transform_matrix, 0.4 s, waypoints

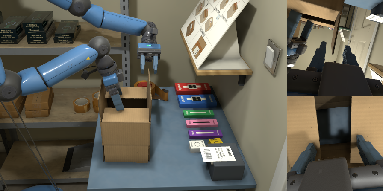R 529 3 210, 26 1 -97, 7 -100 0, 94. L 651 121 275, -4 -91 -42, 100 -3 -5, 40. Base. Camera 569 -975 834, 5 85 -53, 100 -5 1
right matrix: 0.964 0.072 0.258 0.529 0.071 -0.997 0.014 0.003 0.258 0.005 -0.966 0.210; gripper: 0.094
left matrix: -0.032 0.998 -0.044 0.651 0.419 -0.027 -0.908 0.121 -0.908 -0.048 -0.417 0.275; gripper: 0.040
base: 0.000 0.000 0.000

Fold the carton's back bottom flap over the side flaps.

right matrix: 0.963 0.075 0.257 0.529 0.073 -0.997 0.017 0.003 0.258 0.002 -0.966 0.208
left matrix: -0.034 0.999 -0.042 0.650 0.421 -0.024 -0.907 0.107 -0.907 -0.049 -0.419 0.267
